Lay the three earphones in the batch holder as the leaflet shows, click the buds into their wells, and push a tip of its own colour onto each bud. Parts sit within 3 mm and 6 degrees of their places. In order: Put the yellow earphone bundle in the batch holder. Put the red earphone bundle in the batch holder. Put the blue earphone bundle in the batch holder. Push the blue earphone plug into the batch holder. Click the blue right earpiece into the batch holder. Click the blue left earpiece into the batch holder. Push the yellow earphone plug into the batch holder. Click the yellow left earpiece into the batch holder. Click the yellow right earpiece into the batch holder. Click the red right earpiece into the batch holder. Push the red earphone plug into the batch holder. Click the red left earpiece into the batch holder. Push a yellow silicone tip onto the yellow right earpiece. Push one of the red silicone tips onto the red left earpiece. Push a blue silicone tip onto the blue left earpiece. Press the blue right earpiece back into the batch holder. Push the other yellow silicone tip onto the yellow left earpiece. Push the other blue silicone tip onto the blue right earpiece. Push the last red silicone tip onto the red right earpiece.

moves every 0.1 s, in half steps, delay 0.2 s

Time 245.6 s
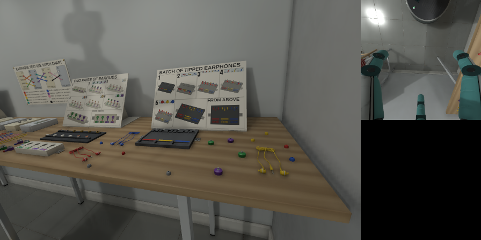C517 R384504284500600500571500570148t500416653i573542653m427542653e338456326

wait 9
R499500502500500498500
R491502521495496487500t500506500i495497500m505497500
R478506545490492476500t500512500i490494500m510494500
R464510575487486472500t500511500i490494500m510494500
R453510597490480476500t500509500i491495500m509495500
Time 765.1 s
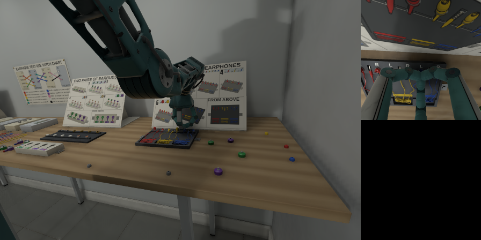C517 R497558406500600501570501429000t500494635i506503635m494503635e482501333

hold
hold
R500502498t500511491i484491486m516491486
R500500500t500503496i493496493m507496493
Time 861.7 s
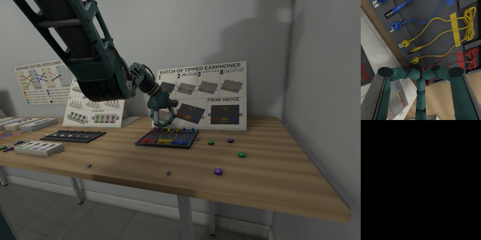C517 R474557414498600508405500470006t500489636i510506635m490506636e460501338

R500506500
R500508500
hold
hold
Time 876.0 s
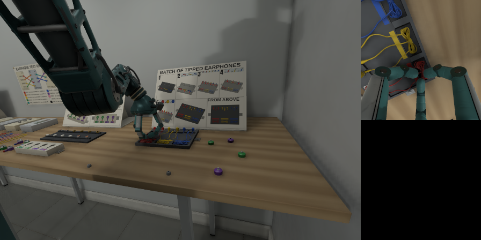C517 R461558390496598481406490467014t500485637i513508636m486508637e455506330

R478468520525518494500t500501499i498499499m502499499
R478486520525518494500t500504498i494497497m506497497
R487496514515514496500t500499501i501501502m499501502
Rt500502499i498499499m502499499
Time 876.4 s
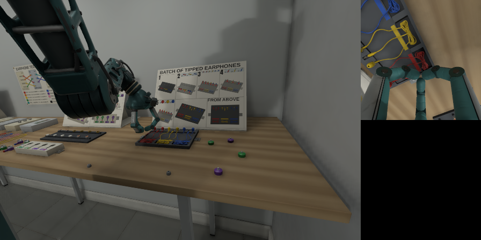C517 R457553395499600498403499477007t500488635i510506634m490506634e452507328

Rt500499502i503501503m498501503
Ri502501502m498501502
hold
hold
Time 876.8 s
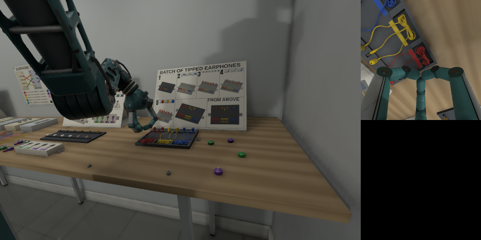C517 R457553395500600500402500480006t500488636i510506635m490506635e452507328

R513518480500510500500
R525536462500520500500
R523546467500516500500
R509540485
R501526496
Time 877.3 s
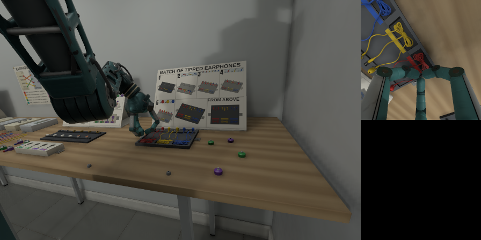C517 R459556392500600500401500487009t500488636i511506636m489506637e453509325

hold
hold
Rt500499501
hold
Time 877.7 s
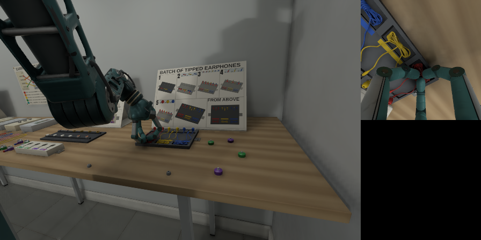C517 R461561390500600500401500489008t500488636i511506636m489506636e454510323

hold
R500506500
R500504500
R500504500500494500500
R502504500500486500500i500500501
R504504499500482500500
R504504499500482500500
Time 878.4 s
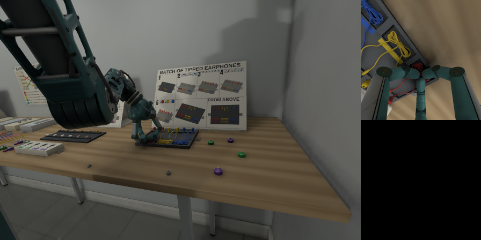C517 R461561390500600501401500487009t500488636i511506636m489506636e454510323

R503504497500484498500
R503504497500486498500t500499501m499500501
hold
R502504500500496500500t500499501
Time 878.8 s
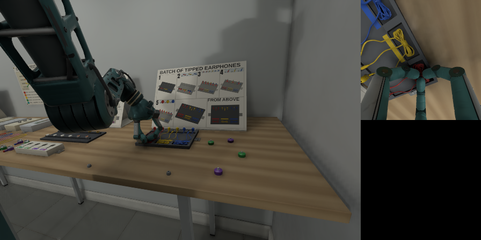C517 R461561390500600501403500475009t500487636i511507637m489506636e455511321

hold
Rm499501502
hold
R502504500498500500500t500499501
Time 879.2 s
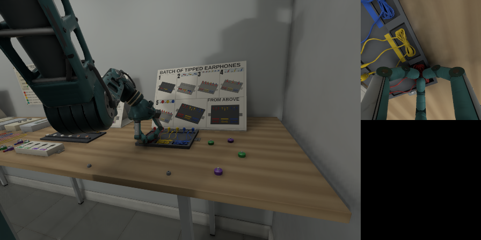C517 R461561390500600501404500472009t500487637i511507637m489506636e455511320

hold
hold
Ri499499500
hold
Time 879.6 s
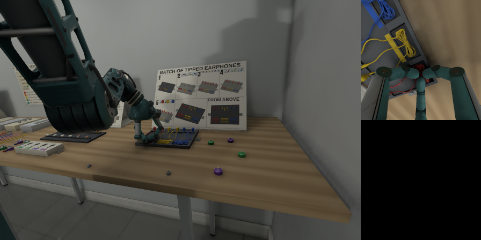C517 R461561390500600501404500472009t500487637i511507637m489506636e455511320

hold
Ri499500499
R500504500
hold
hold
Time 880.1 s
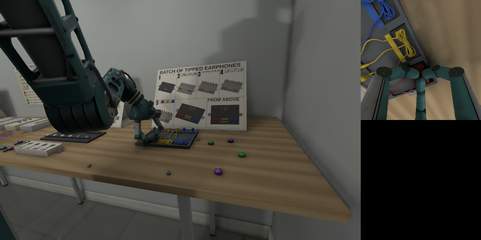C517 R461561390500600501404500472009t500487637i511506637m489506637e455511320

hold
R500504500500492500500
R500504500500486500500
R500504498500488500500
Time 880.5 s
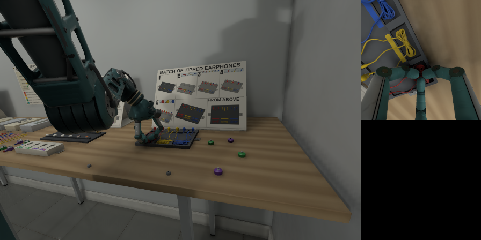C517 R461561390500600501404500472009t500487637i511506636m489506637e455511320

R498502499
Rt500501500
R498498500
R500490500
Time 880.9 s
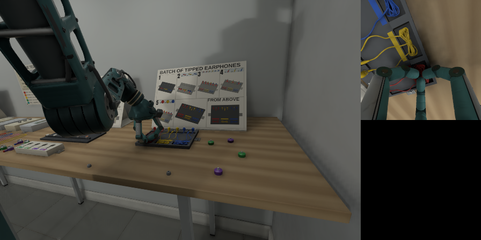C517 R461561390499600501406500466009t500487637i511506636m489506637e455512319

R500484500
Rm500500499
hold
R500498500
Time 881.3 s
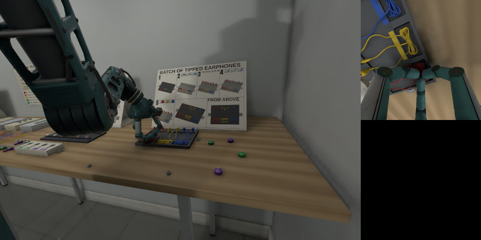C517 R461559390500600501406500466009t500488637i511506636m488507638e455512319

hold
R499496502
R492480508500506500500
R486464516500514500500
